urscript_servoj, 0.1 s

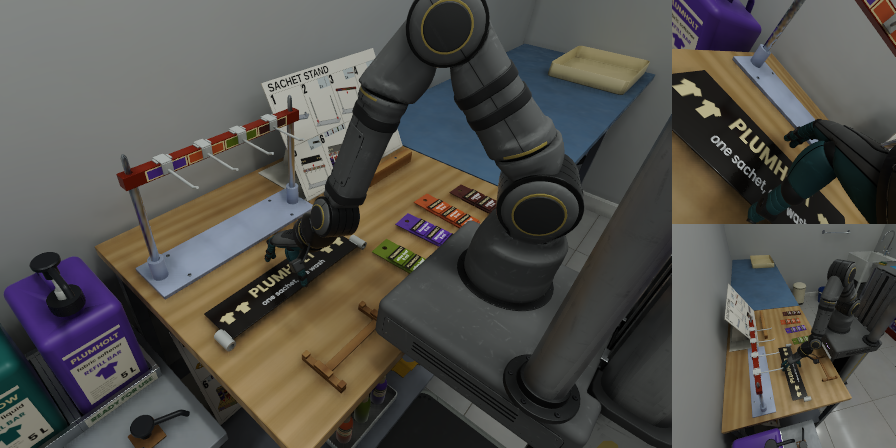R joints -22 32 10 133 51 -30 -26, 406 164 35, 2 0 -100, 100 1 2, 81, tips 12 -11 103, 18 90 104, 3 89 105. Torso joints 587. Base. Camera -43 551 628, 50 -59 -63, -74 -67 4
servoj([-0.3868, 0.5648, 0.1764, 2.3187, 0.8904, -0.5206, -0.4461])
rq_move(0)
set_thumb([0.012, -0.011, 0.103])
set_index([0.018, 0.090, 0.104])
set_middle([0.003, 0.089, 0.105])
set_torso([0.587])
set_base([0.000, 0.000, 0.0000])

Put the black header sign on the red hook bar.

servoj([-0.3673, 0.6664, 0.1905, 2.2887, 0.8002, -0.5797, -0.3672])
set_thumb([0.013, -0.011, 0.103])
